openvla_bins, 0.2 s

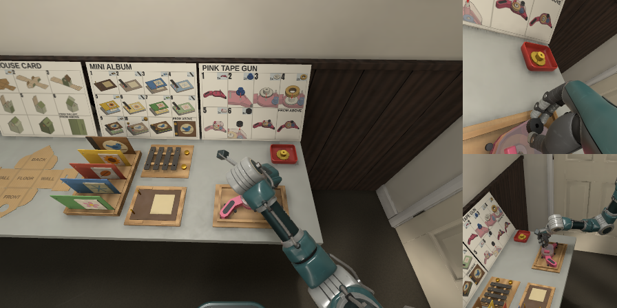R 97 108 714, 0 62 78, 71 -55 43, 17, tips 14 29 124, 24 61 125, 7 61 125, -10 43 56, -22 41 51. Base. Head 0 52. Camera 685, 0 -62 -79

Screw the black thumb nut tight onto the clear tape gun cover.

128 128 128 128 128 127 51 126 115 131 129 135 130 129 134 130 128 128 128 128 128 128 128 128 128 128 128
